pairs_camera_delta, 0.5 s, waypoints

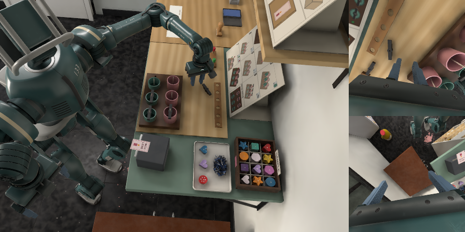R -328 202 704, -4 54 84, 48 -73 49, 110. L 101 -154 1215, -5 54 84, -95 24 -21, 30. Base. Camera 1031, 4 -54 -84

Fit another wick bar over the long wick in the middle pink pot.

R: position x=+0 y=+0 z=+0 | L: position x=+56 y=+5 z=+41 rotation rx=+0.5 ry=-3.9 rz=-6.7 | base forward=+0 left=+0 turn_left=+0.0
